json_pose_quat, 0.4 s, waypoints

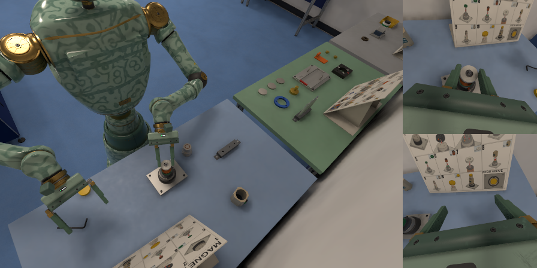R 551 -324 158, 81 13 -57, 15 -99 0, 110. L 533 -27 129, 72 -39 -57, -49 -87 -1, 40. Base. Camera 846 -204 855, -38 42 -82, 63 77 10
{"right": {"position": [0.551, -0.324, 0.158], "rotation": [0.036, -0.883, -0.066, -0.463], "gripper": 0.110}, "left": {"position": [0.533, -0.027, 0.129], "rotation": [0.111, 0.858, -0.225, 0.449], "gripper": 0.040}, "base": [0.000, 0.000, 0.000]}

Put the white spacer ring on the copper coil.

{"right": {"position": [0.550, -0.324, 0.159]}, "left": {"position": [0.533, -0.027, 0.126], "rotation": [0.110, 0.857, -0.226, 0.449], "gripper": 0.030}}
